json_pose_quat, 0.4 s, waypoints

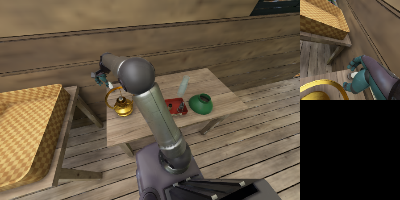R 616 294 233, 0 0 -100, 67 74 0, 44, tips 15 17 125, 24 76 126, 6 76 125, -10 41 66, -22 39 59. Base. Head -17 52. Camera 14 133 729, 59 -18 -79, -29 -96 0
{"arm": {"position": [0.616, 0.294, 0.233], "rotation": [0.000, -0.358, -0.934, 0.001], "gripper": 0.044, "thumb": [0.015, 0.017, 0.125], "index": [0.024, 0.076, 0.126], "middle": [0.006, 0.076, 0.125], "ring": [-0.010, 0.041, 0.066], "little": [-0.022, 0.039, 0.059]}, "base": [0.000, 0.000, 0.000], "head": [-0.296, 0.906]}

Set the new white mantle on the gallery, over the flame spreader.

{"arm": {"position": [0.649, 0.326, 0.194], "rotation": [0.000, -0.081, -0.997, -0.002], "thumb": [0.015, 0.017, 0.124], "middle": [0.006, 0.077, 0.126]}, "head": [-0.295, 0.905]}
